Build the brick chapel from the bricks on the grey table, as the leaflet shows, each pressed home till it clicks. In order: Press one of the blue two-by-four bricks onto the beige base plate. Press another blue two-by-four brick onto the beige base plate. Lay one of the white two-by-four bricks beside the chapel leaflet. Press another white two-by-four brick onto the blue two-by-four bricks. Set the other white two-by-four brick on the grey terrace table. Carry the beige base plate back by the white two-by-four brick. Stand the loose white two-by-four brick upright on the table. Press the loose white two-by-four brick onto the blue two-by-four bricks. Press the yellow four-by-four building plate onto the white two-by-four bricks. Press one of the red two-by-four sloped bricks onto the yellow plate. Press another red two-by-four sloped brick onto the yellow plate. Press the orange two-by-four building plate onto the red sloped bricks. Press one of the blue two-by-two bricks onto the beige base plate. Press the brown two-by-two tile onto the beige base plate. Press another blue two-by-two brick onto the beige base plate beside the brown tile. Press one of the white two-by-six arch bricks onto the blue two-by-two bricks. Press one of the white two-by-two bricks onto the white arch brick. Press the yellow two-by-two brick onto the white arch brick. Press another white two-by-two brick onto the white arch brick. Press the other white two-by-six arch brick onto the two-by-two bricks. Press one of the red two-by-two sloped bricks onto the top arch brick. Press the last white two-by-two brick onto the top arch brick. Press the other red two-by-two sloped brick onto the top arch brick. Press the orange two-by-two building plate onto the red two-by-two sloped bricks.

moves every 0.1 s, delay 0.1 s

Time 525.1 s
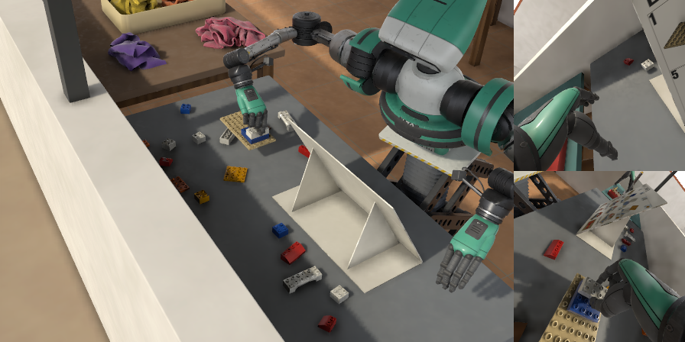C539 R505774636499600501547501412014t515527624i517567625m507545562r490542556l478542551e544730719 L616762485501600500572499570096t515512623i521394624m504394625r487393622l472396602e703755526

R525501468e490497493
R526502468500499500500e488496492
R525504469500499500500e488496491
R522512473t505526491r500501500
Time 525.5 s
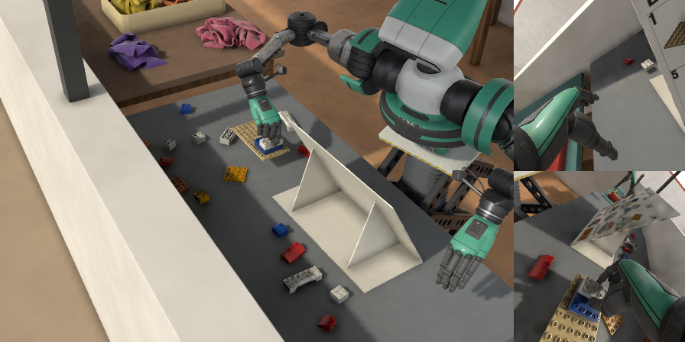C539 R515774623500600501548501413014t515527624i517567625m507545562r490542556l478542551e540729716 L616763485501600500572499570096t515512623i521394624m504394625r487393622l472396602e703755526

R517520479499499500500
R512524486
R507522491
R503517496
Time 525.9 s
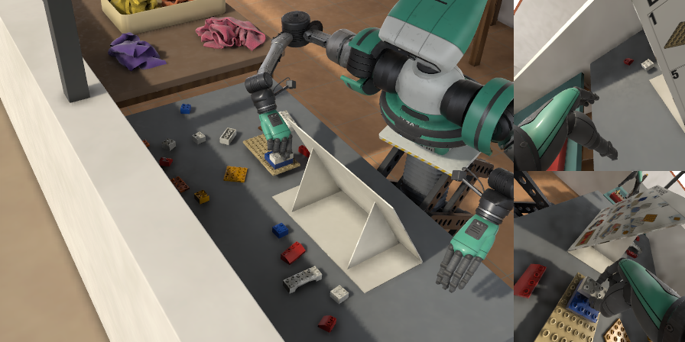C539 R521782615500600500549500413014t517527624i517567625m507545562r490543556l478542551e536728713 L616762485501600500572499570096t515512623i521394624m504394625r487393622l472396602e703755526

R501512499
R500507501
R500504500
R500502500
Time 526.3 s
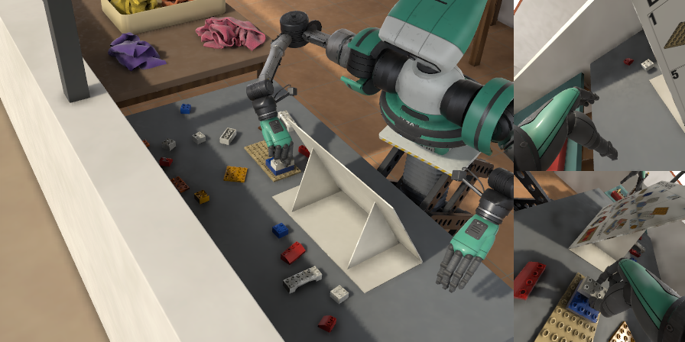C539 R522786615500600500549500413014t517527624i517567625m507545562r490543556l478542551e535728712 L616762485501600500572499570096t515512623i521394624m504394625r487393622l472396602e703755526

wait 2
Rt501514496i501486496
Rt500499500i500499500
Ri500501500
Rt500499500i500502500
Rt500499500i500502500
Rt500498500i500502500
Rt499493500i500505500m500499504r500498503l500499503
R500501500t499495500i499505500m500498507r500497504
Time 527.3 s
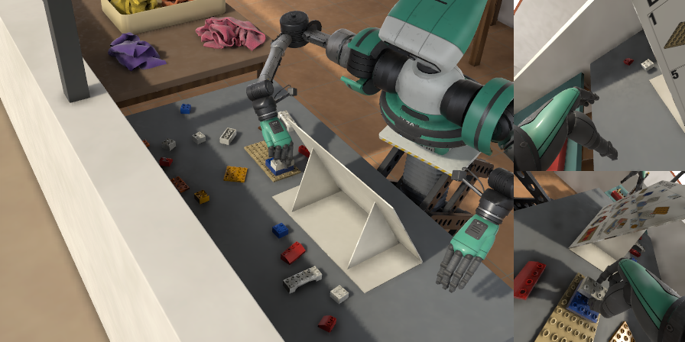C539 R522786615500600500549500413019t517524624i516570626m507545562r490543556l478542551e535728712 L616762485501600500572499570096t515512623i521394624m504394625r487393622l472396602e703755526

Ri499503500m500498508r500498507l501498506
Rt499500500m500499507l500499503
Rt499500500m500500505r500499503
Rm500501503r500500502l501499503
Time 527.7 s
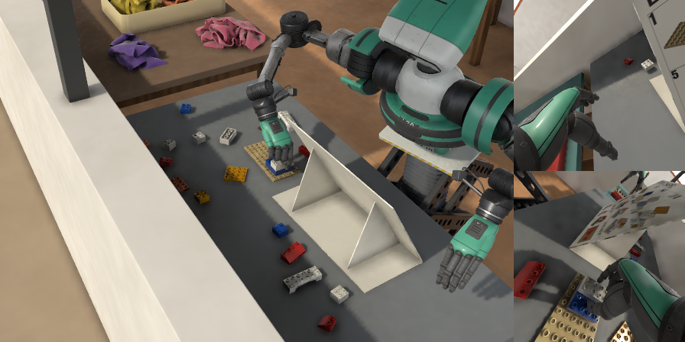C539 R522787614500600500549500413025t516519624i515575626m507543571r490540562l478540556e535728712 L616762485501600500572499570096t515512623i521394624m504394625r487393622l472396602e703755526

R500500500r500500502
Rr500500502
Rm500500501r500500502l500500502
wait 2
R500491501
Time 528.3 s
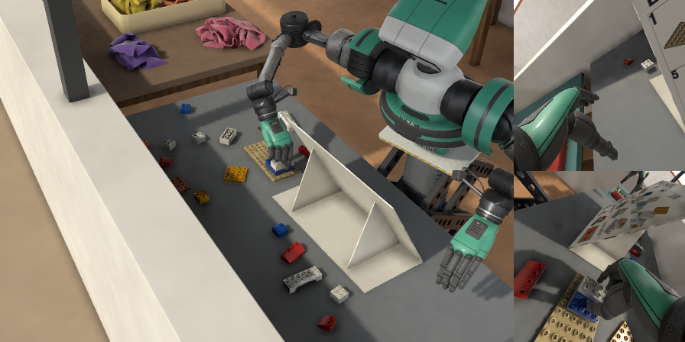C539 R522786614500600500549500413025t515519624i515575626m507543574r490540566l479539560e535728712 L616762485501600500572499570096t515512623i521394624m504394625r487393622l472396602e703755526

R498480503500501501500t500498500i500502500
R491471510498506504500t500492500i500508500
R482470519497512507500t500487500i500513500e526508520
R472478531496519511500t500483500i500516500e539514527
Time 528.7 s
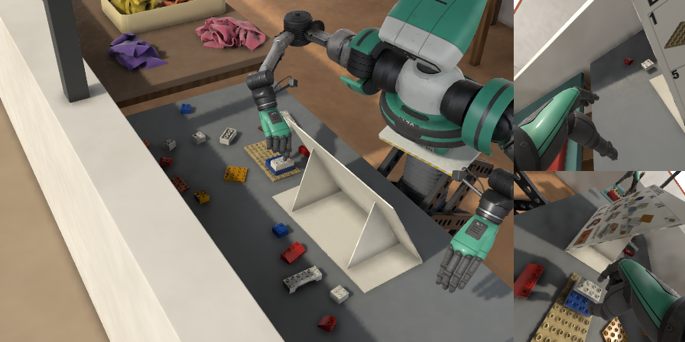C539 R519778617496600498545500411031t515515625i515579626m507543574r490540566l479539560e537728714 L616763485501600501572499570096t515512623i521394624m504394625r487393622l472396602e703755526

R464488540495524514500e548516527
R459497544496526517500t500493500e551513524
R458502545498527517500e546508518
R458506544500527518500e541507513
